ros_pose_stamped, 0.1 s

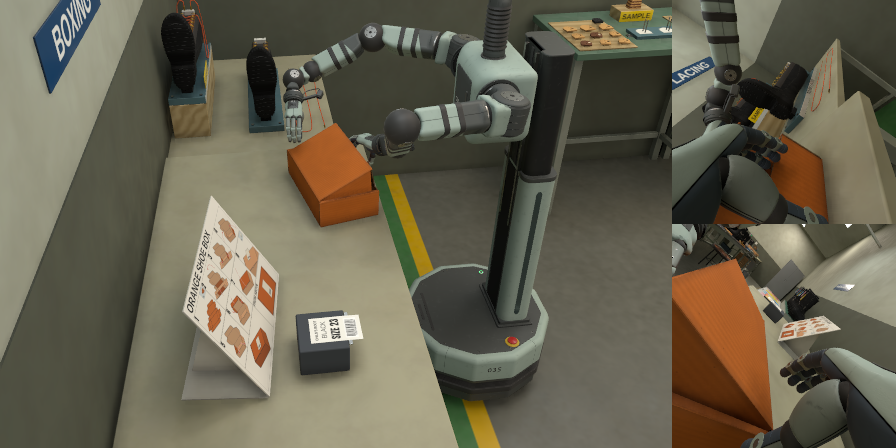R 602 -148 906, -2 36 -93, 14 92 36, 70, tips 13 -2 104, 18 80 105, 3 81 105, -11 81 102. L 409 -96 855, 30 -34 -89, -45 77 -45, 70, tips 13 2 105, 17 -81 106, 3 -81 105, -11 -81 102. Base. Camera 667 1693 1890, -8 -81 -58, -99 11 -1
right_pose: {position: {x: 0.6016, y: -0.1480, z: 0.9057}, orientation: {x: -0.069, y: -0.980, z: -0.183, w: 0.022}}
right_gripper: {position: 0.0702}
right_thumb: {thumb_x: 0.0125, thumb_y: -0.0021, thumb_z: 0.1045}
right_index: {index_x: 0.0178, index_y: 0.0805, index_z: 0.1054}
right_middle: {middle_x: 0.0031, middle_y: 0.0809, middle_z: 0.1053}
right_ring: {ring_x: -0.0106, ring_y: 0.0810, ring_z: 0.1022}
left_pose: {position: {x: 0.4093, y: -0.0964, z: 0.8550}, orientation: {x: -0.261, y: 0.936, z: -0.211, w: 0.103}}
left_gripper: {position: 0.0704}
left_thumb: {thumb_x: 0.0130, thumb_y: 0.0023, thumb_z: 0.1050}
left_index: {index_x: 0.0175, index_y: -0.0809, index_z: 0.1058}
left_middle: {middle_x: 0.0032, middle_y: -0.0806, middle_z: 0.1055}
left_ring: {ring_x: -0.0111, ring_y: -0.0812, ring_z: 0.1016}
base: {forward: 0.0000, left: 0.0000, turn_left: 0.000}

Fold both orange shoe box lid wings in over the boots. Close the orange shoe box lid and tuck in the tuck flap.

right_pose: {position: {x: 0.5794, y: -0.1531, z: 0.9043}, orientation: {x: -0.035, y: -0.967, z: -0.249, w: 0.037}}
right_gripper: {position: 0.0698}
right_thumb: {thumb_x: 0.0126, thumb_y: -0.0014, thumb_z: 0.1045}
right_index: {index_x: 0.0178, index_y: 0.0806, index_z: 0.1054}
right_middle: {middle_x: 0.0033, middle_y: 0.0813, middle_z: 0.1055}
right_ring: {ring_x: -0.0105, ring_y: 0.0812, ring_z: 0.1022}
left_pose: {position: {x: 0.4093, y: -0.0966, z: 0.8550}, orientation: {x: -0.261, y: 0.936, z: -0.211, w: 0.103}}
left_gripper: {position: 0.0706}
left_thumb: {thumb_x: 0.0128, thumb_y: 0.0022, thumb_z: 0.1050}
left_index: {index_x: 0.0174, index_y: -0.0809, index_z: 0.1059}
left_middle: {middle_x: 0.0038, middle_y: -0.0806, middle_z: 0.1055}
left_ring: {ring_x: -0.0106, ring_y: -0.0812, ring_z: 0.1026}
base: {forward: 0.0000, left: 0.0001, turn_left: 0.000}
